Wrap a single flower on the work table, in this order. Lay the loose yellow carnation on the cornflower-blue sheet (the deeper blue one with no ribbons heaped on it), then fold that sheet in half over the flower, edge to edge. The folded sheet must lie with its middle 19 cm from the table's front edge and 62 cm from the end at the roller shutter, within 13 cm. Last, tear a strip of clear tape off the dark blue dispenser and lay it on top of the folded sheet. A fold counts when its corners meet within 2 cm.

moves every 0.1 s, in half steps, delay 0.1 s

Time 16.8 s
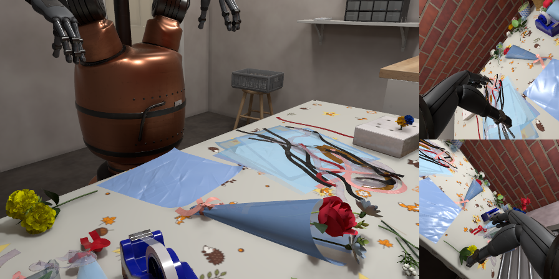C520 R427522430500600500573500432081t513490603i518589604m503590605r489590602e388424498 L502510478499600500426499567081t513510603i518411604m503411605r489410602e493428564

hold
Rm500499500
Ri498500500m500484499r500491501
Ri496500500m500463488r500464495
Ri496500500m501454468r502447472
Ri497500500m502466463r502458456
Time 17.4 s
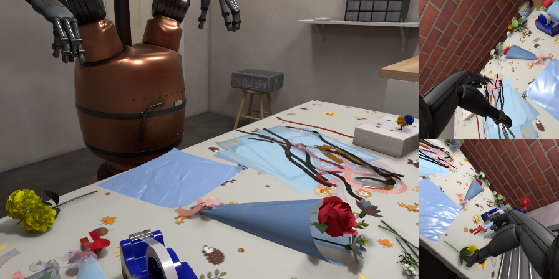C520 R427522430500600500573500432073t513490603i515589604m503561598r489564601e388424498 L502510478499600500426499567081t513510603i518411604m503411605r489410602e493428564

Rr502482465
Rr501497483
Rm500499494r500499494
Rm500500496r500500495
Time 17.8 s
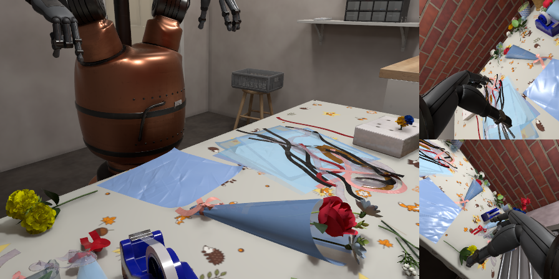C520 R427522430500600500573500432061t513489603i513589604m505536566r492533560e388424498 L502510478500600500426499567081t513510603i518411604m503411605r489410602e493428564

Lt506497501i500497499m500499500
Lt531478501i501492497m500492499r500497499
Lt548452489i503480488m500481496r499489496
Lt541431472i504474481m500470487r497477488
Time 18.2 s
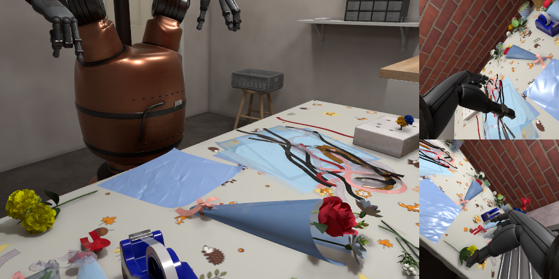C520 R427522430500600500573500432061t513489603i513589604m505537563r491534555e388424498 L502510478500600500426499567076t544490604i519403601m503401604r489406601e493428564

Lt509426461i504477481m500472483r496475483
Lt488448469i502486487m500486490
Lm500492493r498490491
Lm500495495
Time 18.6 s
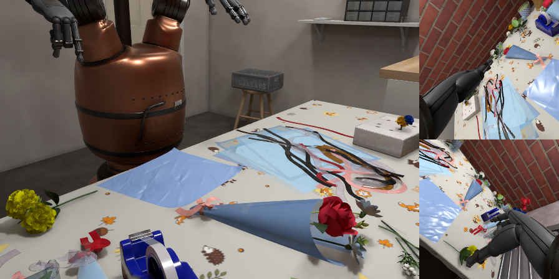C520 R427522430500600500573500432061t513489603i513589604m505537563r491534555e388424498 L502510478499600500426499567028t556420566i522382585m503376590r485382585e493428564

Lt494496499i500497496
R500504500 L500504500t495498500r500499499
R500516500e500516500 L500516500r500499498e500516500
R500532500e499534502 L500532500t498499499e499534502
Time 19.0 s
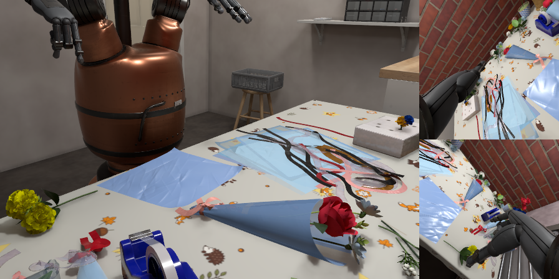C520 R427523430500600500573500432061t513489603i513589604m505537563r491534555e388425498 L502511478499600500426500567025t547414564i522381583m503371585r485378582e493428564

R499544502e500544500 L499544502t500499499e500544500
R499552502e502544494 L500550500r500499499e501544496
R500546500e502542494 L500546500e501542496
R500540500e501540498 L500542500e500540500
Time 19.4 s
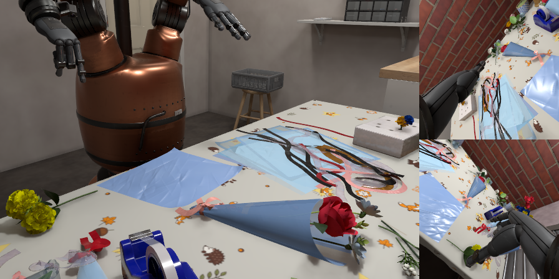C520 R427534430500600500573500432061t513489603i513589604m505537563r491534555e388435497 L502522478500600500426499567024t547413563i522381583m503371585r485378582e493439563

R500540500e500540500 L499540502r500498498e500540500
R500538500e500540500 L499538502e500540500
R500538500e499540502 L500538500e499540502
R500536500e499540504 L500536500e499540502
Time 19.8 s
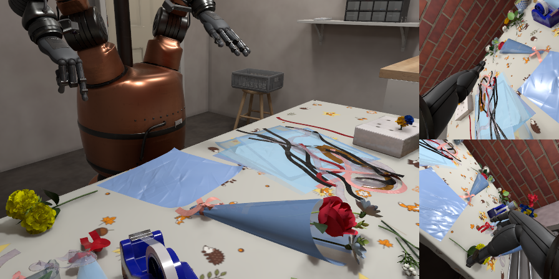C520 R427543430500600500573500432061t513489603i513589604m505537563r491534555e388444497 L502531478500600500426499567024t547413563i522381583m503371585r485377581e493448563

R499528502e497538510 L500528500e498538506
R499512502e498520508 L500512500e499522504
hold
hold
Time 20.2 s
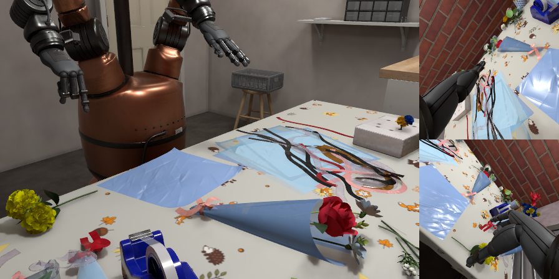C520 R427547430500600500573500432061t513489603i513589604m505537563r491534555e387450498 L502535478500600500426499567024t547413563i522381583m503371585r485377581e493453564

hold
hold
R500500500
hold
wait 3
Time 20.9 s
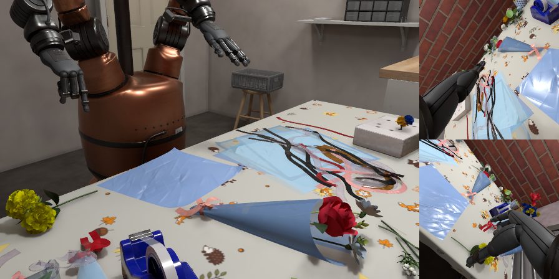C520 R427547430500600500573500432061t513489603i513589604m505537563r491534555e388449498 L502535478499600500426499567024t547413563i522381583m503371585r485377581e493453564

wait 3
R501506498498500501500t500503501i500497501e513500497 L492510498500508500500
R501516496495500505500t500509500i500490499 L485522494500518500500
R504524493492498506500t500511496i500489496 L482532489500526500500
R502528492492498508500t500512491i500487487 L479538486500532500500
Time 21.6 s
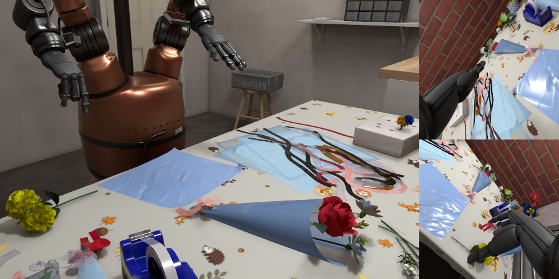C520 R427550429498600497574499432047t513498604i513578603m505537563r491534555e390450496 L500539476500600500434500575024t547413563i522381583m503371585r485377581e494454562

R500530492492500508500t500512487i500489488 L477540485500534500500
R500530492490500508500t500512490i500490492 L478536488500530500500
R502530494492500508500t501511494i501490497 L480534490500528500500
R504528495492500508500t501510498i501489500 L482530491500526500500
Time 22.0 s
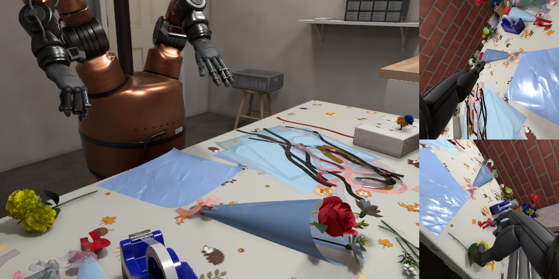C520 R427557427492599491574500432025t513513591i513564591m505537563r491534555e393452491 L495548473500600501454499589024t547413563i522381583m503371585r485377581e496457558

R504528495492498508500i500498499 L482528491500524500500
R502532492492498508500t500509498i501493497m500500498r500500498 L480532488500526500500
R501536490489500509500t500505500i500497500m500500499r500501500 L478538488500532500500
R501540488487500511500t500502499i501491498m500500499r500500499 L477540485499534502500
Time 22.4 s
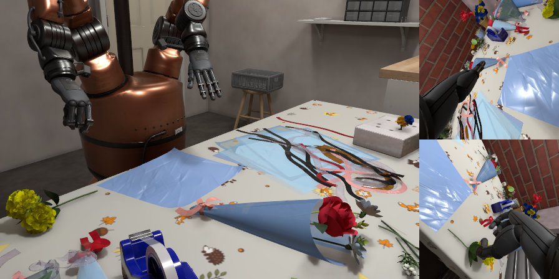C520 R428564425486598484574500433011t514523590i515556590m505537561r491534554e401454486 L491555471500600501474499597024t547413563i522381583m503371585r485377581e498461554

R503540488487498511500t501498501i500500502m500500501r500500501 L475542487499536502500
R501542488487498511500t501501499i501496499 L475542485498536499500
R499542489487500511500t501511496i502490496m500500498r500500498 L475542485498536499500
R499542489491500510500t500500501i499502501m500500501r500500501 L477544485500534500500
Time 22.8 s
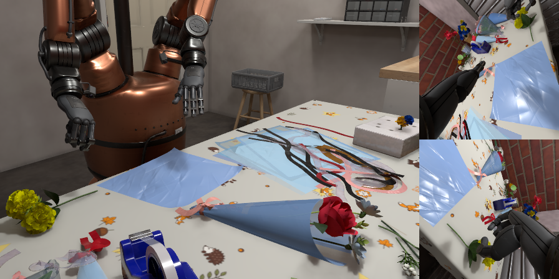C520 R428574422478594474575500434005t515526589i516550589m505537561r491534555e416459479 L485565468500600500502500600024t547413563i522381583m503371585r485377581e501467548

R496540491495500505500m500500501r500500501 L477542485500534500500e503530468
R492538490 L473540486500536500500e512538470
R492534490 L475542485500536500500e543558479
R494530492 L477546485500536500500e572584487
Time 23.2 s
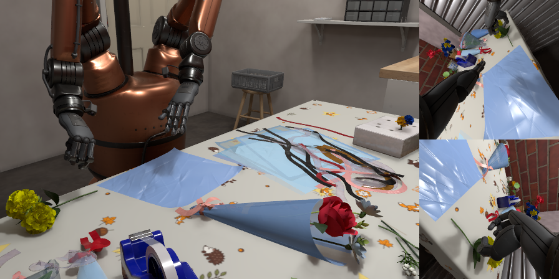C520 R426582420476593472575500434011t514523591i514556592m505536562r491534556e422467473 L479574464500600501529499596024t547413563i522381583m503371585r485377581e506476542

R495524495e503522480 L481548486498536499500e575598492
R493520494e500518484 L484554489498526499500
R493518494e502516486 L491562495
R495516495e503514488 L494560498500504500500e500540479
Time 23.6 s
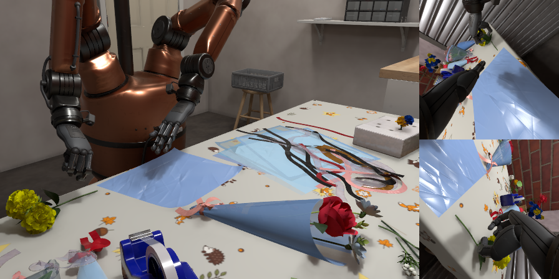C520 R425587419476593472575500434011t514523591i514556592m505536562r491534556e423471469 L476587462500600500546500589024t547413563i522381583m503371585r485377581e514493538

R497512497e503512490 L498548499e504536487
R499508498e502508494 L502528501e498518491
Re501504498 L500508500e497502495
L499502502e500500500
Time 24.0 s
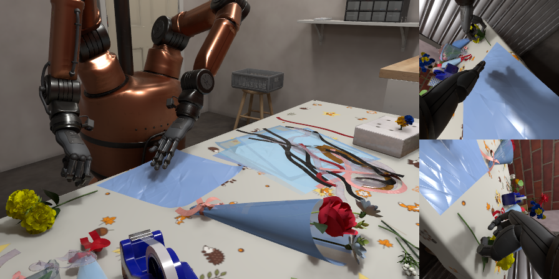C520 R425589418476593472575500434011t514523591i514556592m505536562r491534556e424473467 L476594462500600500546500589024t547413563i522381583m503371585r485377581e515498536

R499498502 Le500498500
hold
hold
R495514495499498502500 L498510499
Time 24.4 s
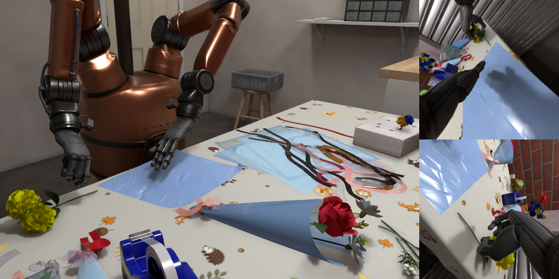C520 R425589418476593472575500434011t514523591i514556592m505536562r491534556e424473467 L476594462500600500546500589024t547413563i522381583m503371585r485377581e515498536

R489534487499496502500 L500526500
R488544484500494500500 L500532500
R489538487 L500530500498498499500
R490526491500498500500 L500522500
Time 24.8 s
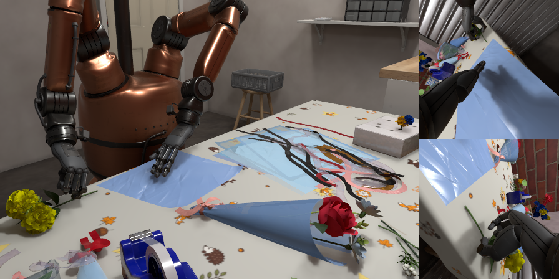C520 R422597415476593471577500436011t514523591i514556592m505536562r491534556e424481462 L475600462500600500546500589024t547413563i522381583m503371585r485377581e515502534

R495516495 L504512501
R497510497500498500500 L502506501
L500504500
hold
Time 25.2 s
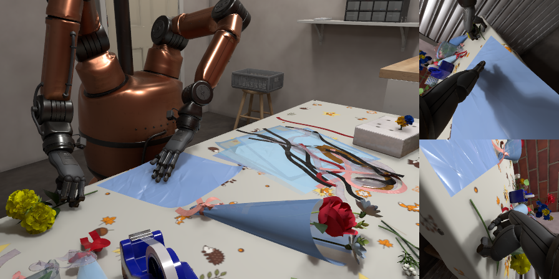C520 R422599414476593471578500437011t514523591i514556591m505536562r491534556e424483460 L476602462500600499546501589024t547413563i522381583m503371585r485377581e516505534

L499502502m501501501
hold
L499504502
hold
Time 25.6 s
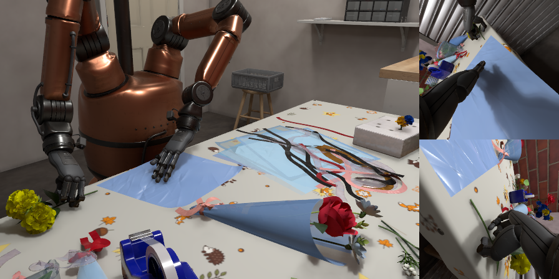C520 R422599414476593471578500437011t514523591i514556591m505536562r491534556e424483460 L476602462500600499546501589025t547413563i522381583m504370584r485377581e516505534

R500500500t500500499 Lm501502503
Li501498497
Lm500503503
Rt500500501 Lm500503503
Rt500500501 Lm500503503
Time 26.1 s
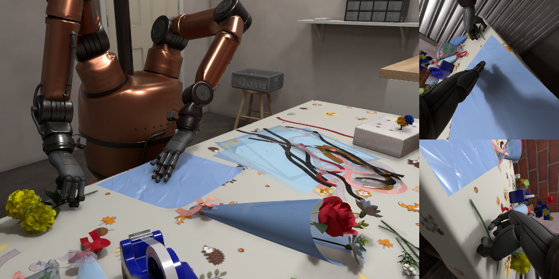C520 R422599414476593471578500437011t514523590i514556591m505536562r491534556e424483460 L476602462500600499546501589025t547413563i522381583m504370584r485377581e517506535

hold
Rt500501500i500499500 Lm500503504
Rt500505500i500495500
Lm500504504
R498502499i501495500 Lm500503504
Rt500502500i500495500 Lm500504504
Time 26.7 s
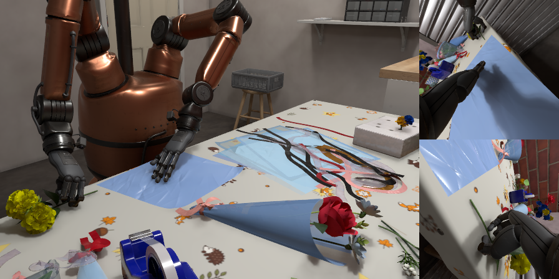C520 R422599414476593471578500437004t514527591i515551591m505536562r491534556e424483460 L476602462500600499546501589025t547413563i523381583m504370584r485377581e517506535

hold
Rt500496500i500496501 Lm500503503
Rt500496500i500496501 L501504502m500504504
R499502502i500496500 Lm500504505
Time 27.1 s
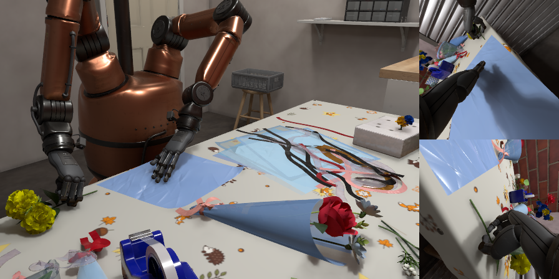C520 R422599414476593471578500437003t514526591i515547591m505536562r491534556e424483460 L476602462500600499546501589025t547413563i523381583m504370584r485377581e517506535

R499502502t500500499i500499500 L499502502
Rt500504499i500498499m500500499r500500499 Lm500505506
Rt501505498i501497498m500500497r500500497 Lm500505505
Lm500504504
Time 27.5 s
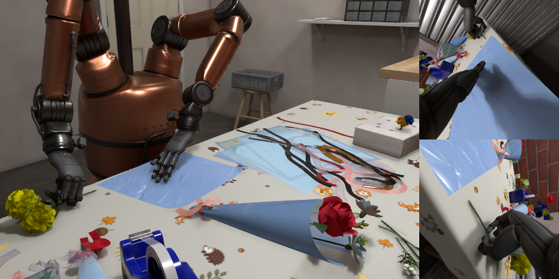C520 R422600414476593471578500437001t514527590i516544591m505536562r491534555e424483460 L476602462500600499546501589024t547413563i523381583m504371585r485377581e517506535

Rt500503499i500497499m500500497r500500498 Lm500504505
Rt500501500i500499500m500500497r500500498 Lm500505505
Rt500501501i500499501r500500498 Lm500505505
R498502499r500501498 Lm500503503
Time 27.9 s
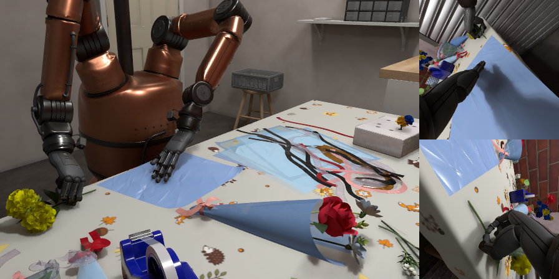C520 R422600414476593471578500437000t515529589i516542590m505537557r492534552e424483460 L476602462500600498546502589024t547413563i523381583m504371585r485377581e517506535

Rt500502500 Lm500505505
Ri500498500
R500502500t500503499 L498502501502502499500i500499498
Ri500498499 L496502501502504499500i500498498
Rt500504499i500497499 L494504500502506499500
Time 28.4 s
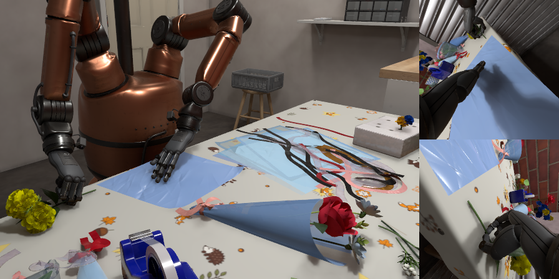C520 R422600414476593471578500437000t515529590i516542591m505536557r491535550e424483460 L476602462500600499546501589024t547413563i523381583m503371585r485377581e516505534

Rm500501499r500500499 L492504500502510499500i500498497
Rt501504499i501497499m500501498 L487504501502512499500i500498498
Rr500501498 L484506500502514499500
Rt501504498 L483506502504514499500m503504505
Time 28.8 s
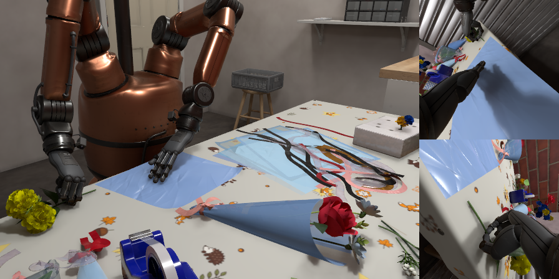C520 R422600414476593471578500437000t515530590i517542591m505537555r491535549e424483460 L474602461500600498552502585025t547413563i523379581m502372586r485377581e502497527

Rm500500499
Li500501500m504504505
L499504504i500501501
Li500501501m504504505
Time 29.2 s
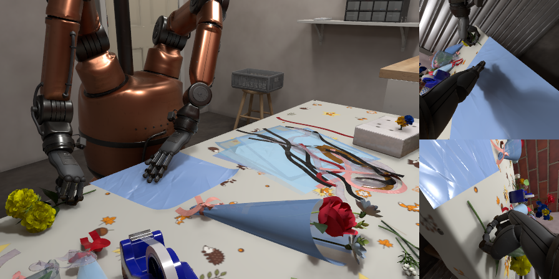C520 R422599414476593471578500437000t515530590i517542591m505537554r491536548e424483460 L473603461500600498556502583026t547413563i523378580m502370585r485377581e499495525

Lm504504505
hold
L495504503502502499500m504505506
L493504504502504499500
L493504504502506499500m503506505
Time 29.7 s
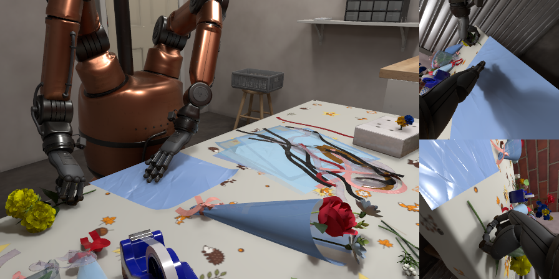C520 R422599414476593471578500437000t515530590i517542591m505537554r491536548e424483460 L473603461500600498556502583025t547413563i523379581m504370585r485377581e499495525

L492504506502508499500
L490504506502508499500
L492504506502508499500
L493504504502508499500
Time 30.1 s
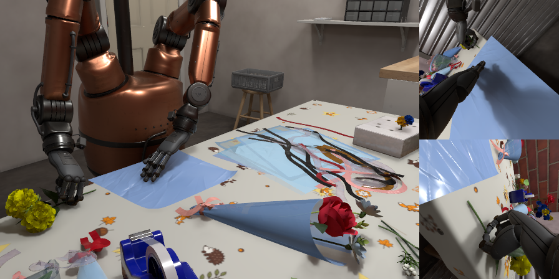C520 R422599414476593471578500437000t515530590i517542591m505537554r491536548e424483460 L472603462499600498561502580025t547413563i523379581m504372585r485377581e497495525

L493502502
L495502503m502504504
hold
L497504503502502499500
hold
